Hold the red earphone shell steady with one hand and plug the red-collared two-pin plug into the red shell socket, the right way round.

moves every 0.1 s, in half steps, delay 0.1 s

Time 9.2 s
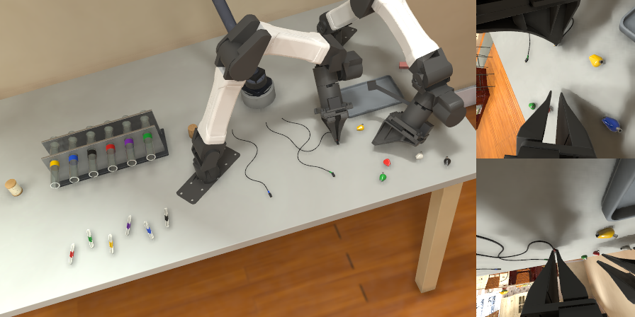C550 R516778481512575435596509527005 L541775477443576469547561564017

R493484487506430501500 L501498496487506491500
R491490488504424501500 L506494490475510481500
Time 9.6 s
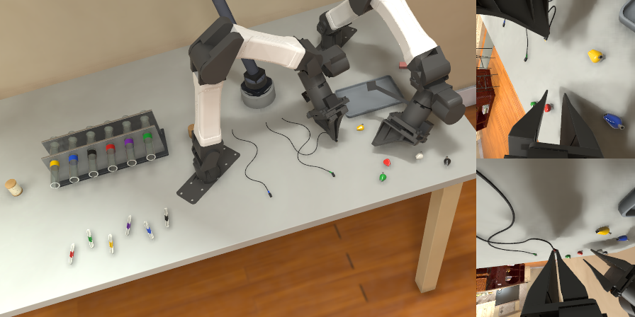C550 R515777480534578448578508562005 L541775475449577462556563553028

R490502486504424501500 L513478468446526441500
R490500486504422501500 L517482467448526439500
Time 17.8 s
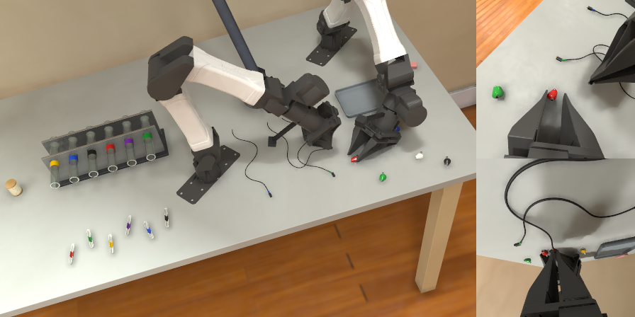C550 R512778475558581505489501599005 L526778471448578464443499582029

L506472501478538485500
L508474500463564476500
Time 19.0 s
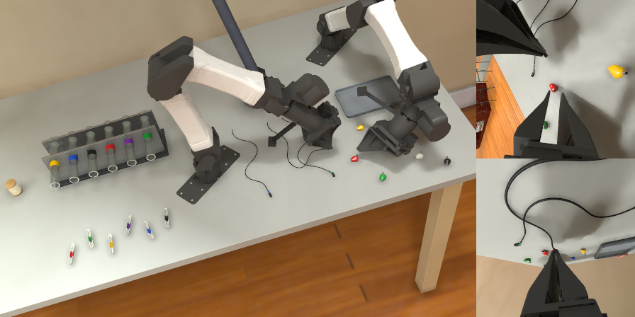C550 R512778475558581505489501599005 L530775473439576477556562555017

L498502499500502500497
hold
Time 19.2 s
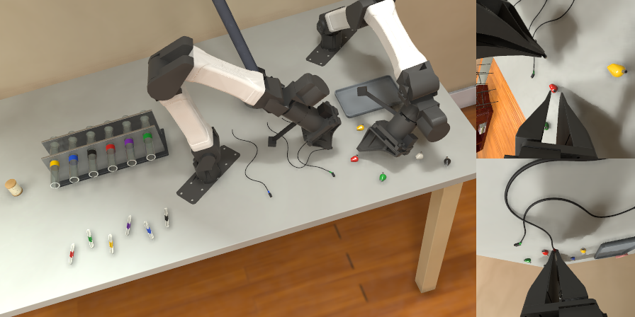C550 R512778475558581505489501599005 L530775473439576477556562555014

L498502500500502502500
L496502501
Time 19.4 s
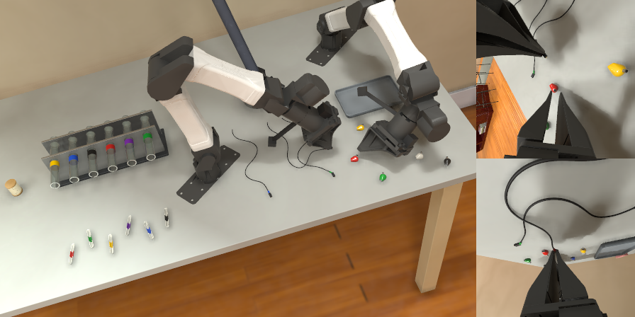C550 R512778475558581505489501599005 L531775473439576477556562555014

hold
hold
L493506498500504502500
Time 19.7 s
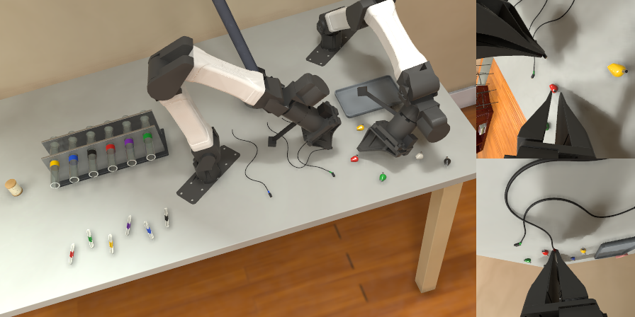C550 R512778475558581505489501599005 L530775473439576477557562554014

L488510495500508502500
L487514491500508502500
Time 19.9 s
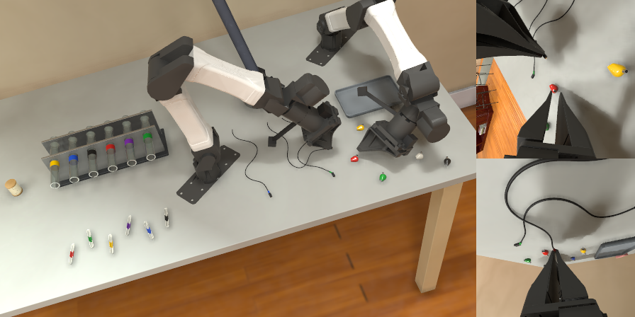C550 R512778475558581505489501599005 L530775473438576479557562554014

L488514493500508500500
L490510494500506500500
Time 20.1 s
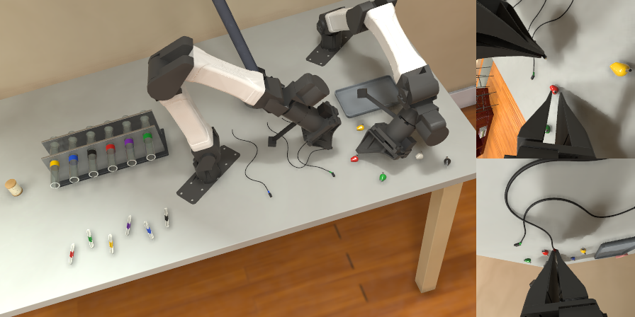C550 R512778475558581505489501599005 L529776472438576480558562553014

L493508498500506500500
hold
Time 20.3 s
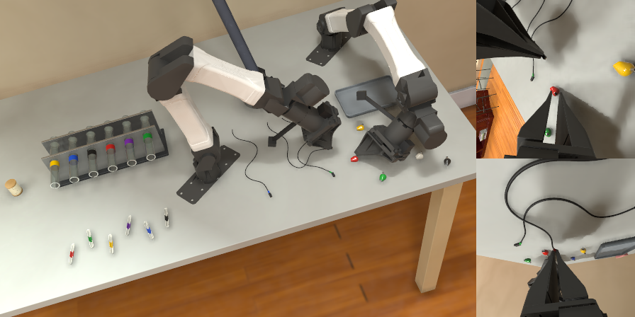C550 R512778475558581505489501599005 L528777472437576481559562551014

hold
hold
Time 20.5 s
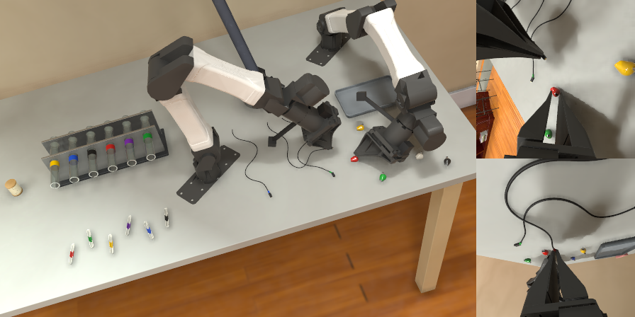C550 R512778475558581505489501599005 L528777472437576481560562551014

L500506498500498500500
L500508498500494500495
L494512499
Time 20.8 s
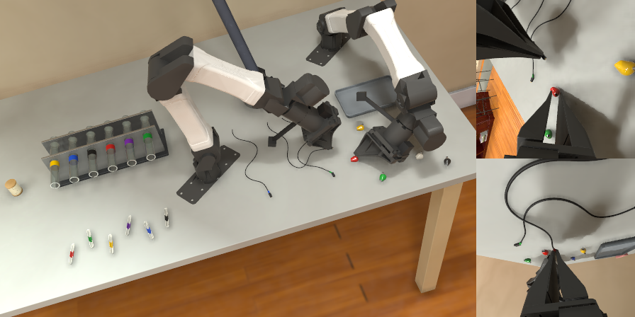C550 R512778475558581505489501599005 L528777471438576480559562551014

L490510500502498501500
hold
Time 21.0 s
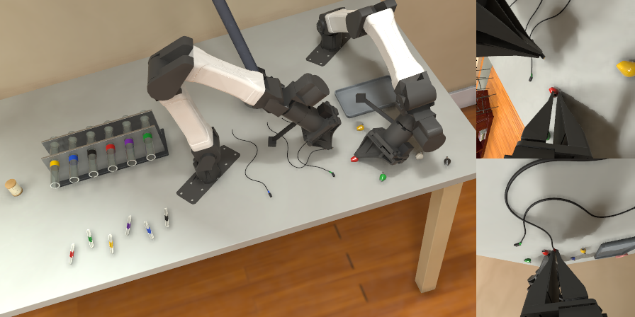C550 R512778475558581505489501599005 L528778471437575480558562553008

hold
L498506500500500500492
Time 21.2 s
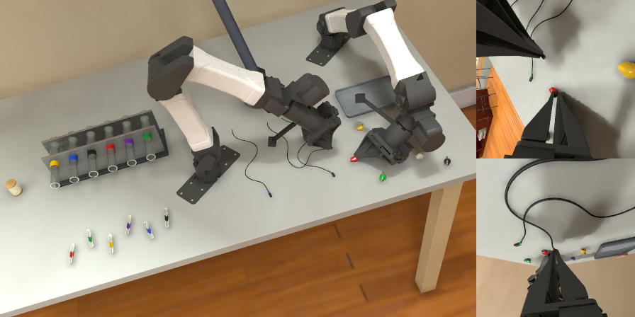C550 R512778475558581505489501599005 L527779471437575480558562553008

hold
hold
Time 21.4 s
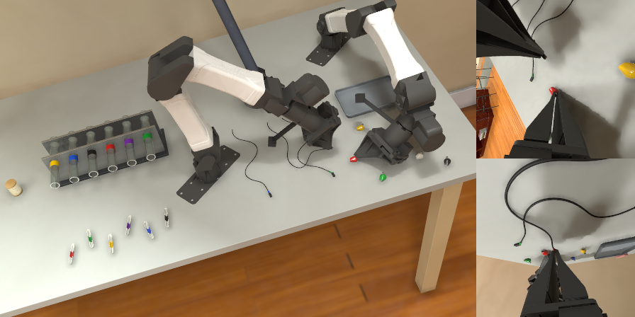C550 R512778475558581505489501599005 L527778471437575479557563552004

hold
L499496502
L499484506501498498500
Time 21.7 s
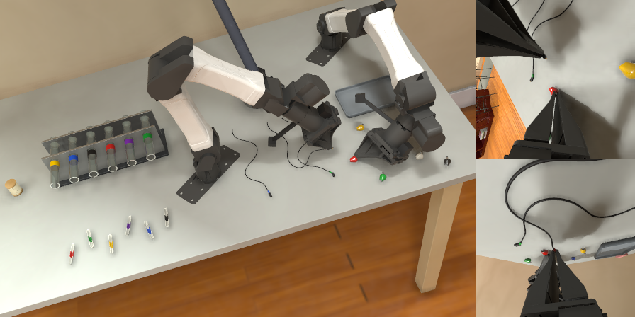C550 R512778475558581505489501599005 L527778471437575479557563553004

R500500500 L498474519501490498500
R502500501502496500500 L495468530500484498500
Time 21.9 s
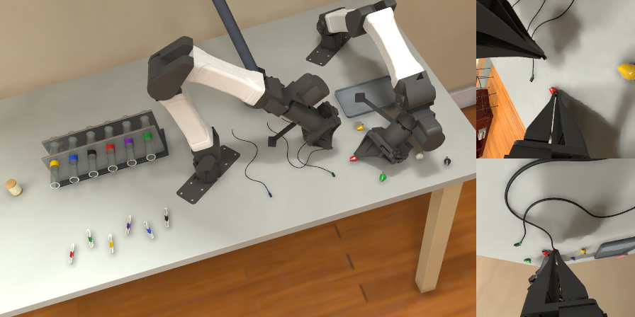C550 R512778475558581505489501599005 L528777472438575479557562554004

R509502504502492501500 L494476541500478498500
R518502506505486503500 L497490546499472496500
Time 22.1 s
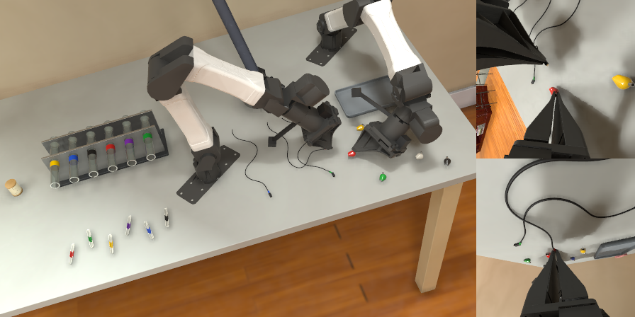C550 R512778475558581507487501599005 L527774475439575475554562557004

R527504508505482505500 L499502548500472498500
R529502509507478504500 L501506545500474498500
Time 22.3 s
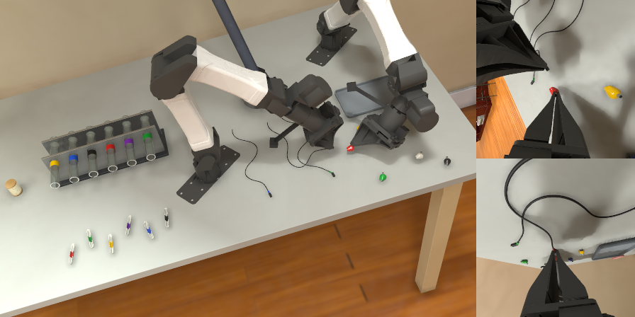C550 R514779476556582511482499598005 L526774480442576470549562562004

R525502510505480505500 L501506531500482498500
R520502507505486503500 L500502518
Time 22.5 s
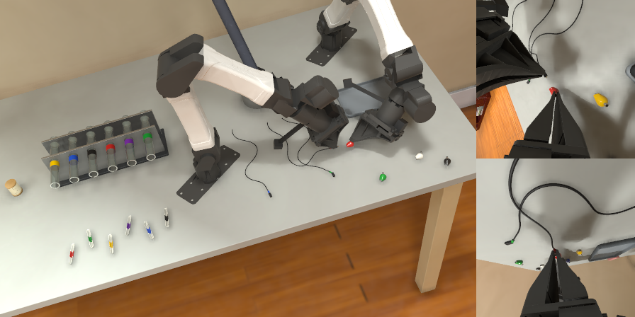C550 R517779477553583517475497597005 L527775483445576466545562565004

R513502503502492501500
hold
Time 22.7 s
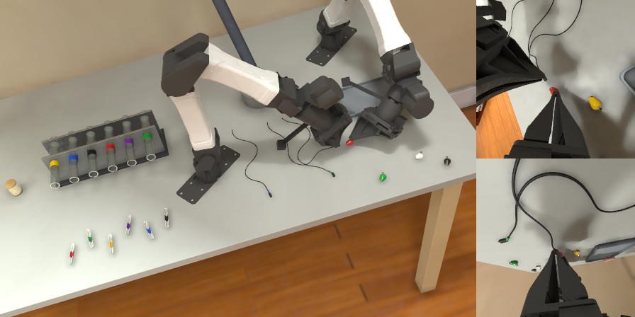C550 R518779477553583518473496596005 L526775483445576466545562565004

hold
hold
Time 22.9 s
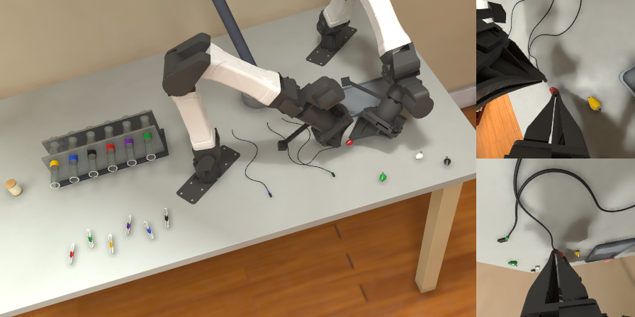C550 R518779477553583518473496596005 L526775484445576466545562565004

R507502504500498502500
R512502507
R514504507
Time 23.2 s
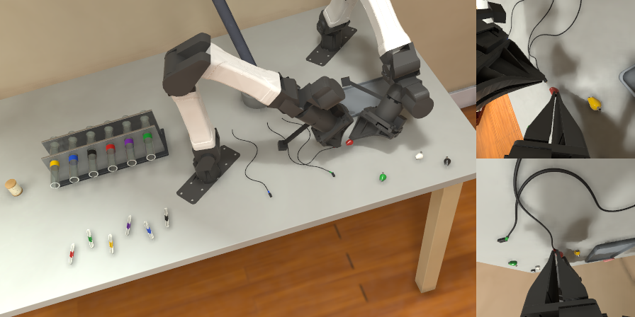C550 R519779478552583518473496596005 L526775484445576466545562565004

R512502507
R508502506
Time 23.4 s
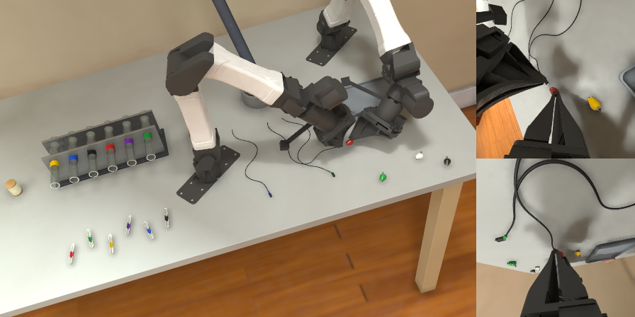C550 R519779478552583519472496596005 L526775484445576466545562565004

R505500505500498500500
hold
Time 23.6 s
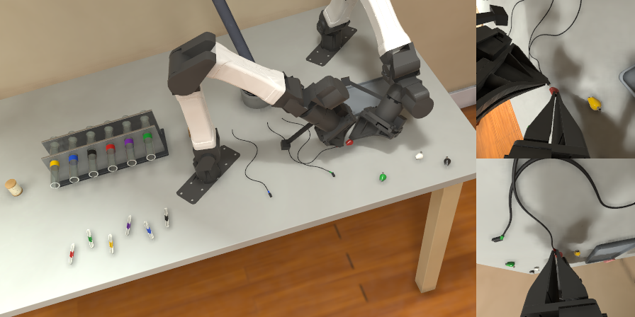C550 R520780479552584519472496596005 L526775484445576466545562565004

hold
R507500502500498500500
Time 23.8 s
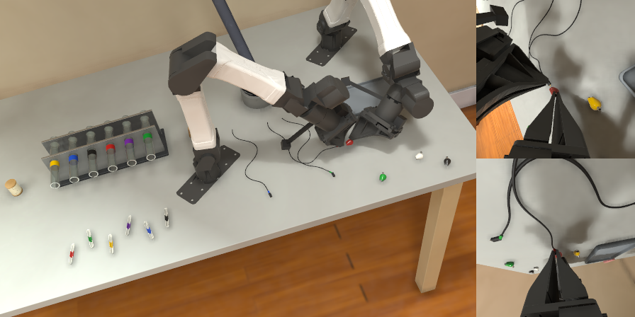C550 R520780479552583519472496596005 L526775484445576466545562565004

R512500505
R514500505
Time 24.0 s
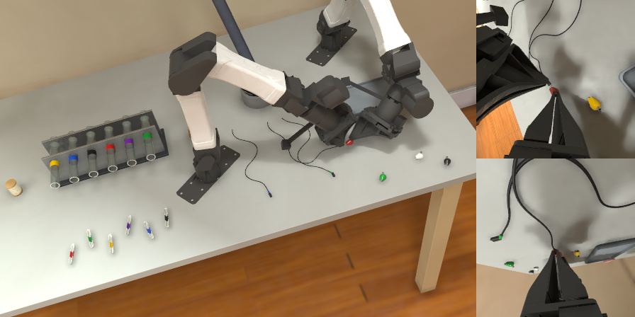C550 R520780479552583519472496596005 L526775484445576466545562565004

R510500506502498500500 L502494500
R503506512504498501500 L493476489493498504500
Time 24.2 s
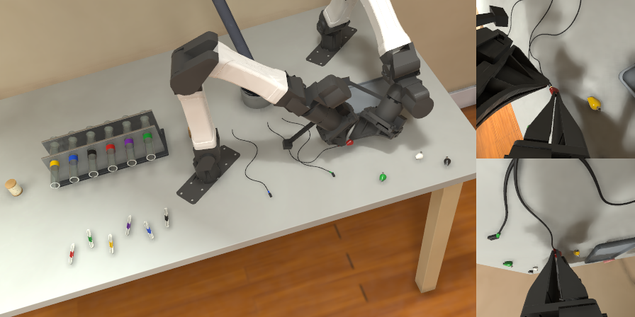C550 R521780479551584519471496596005 L526776484445576466545561565004

R495510520507498504500 L489458480484500510500
R494512524509496504500 L485448473481500513500
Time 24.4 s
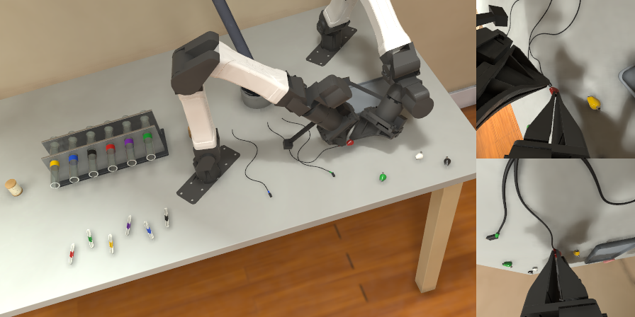C550 R521780479551584520471495596005 L526775483445576466545562565004

R494512526 L481444474479502515500
R509504510503500497500 L472452486488504517500
